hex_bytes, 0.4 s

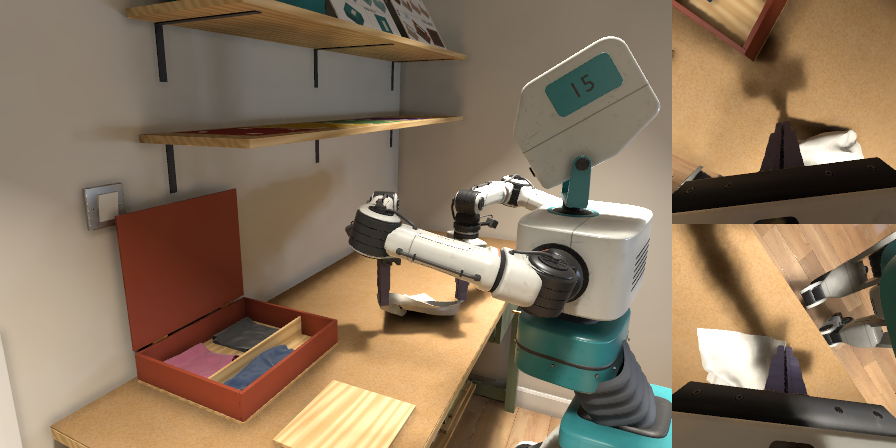R 337 514 1228, -2 100 1, 27 1 -96, 2. L 121 505 1177, 1 100 3, -21 -3 98, 3. Base. Camera 596, 0 25 97, 100 1 0

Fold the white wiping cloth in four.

81A78F69D8457CE737F987E579264F7A67F96DEF7F800800800
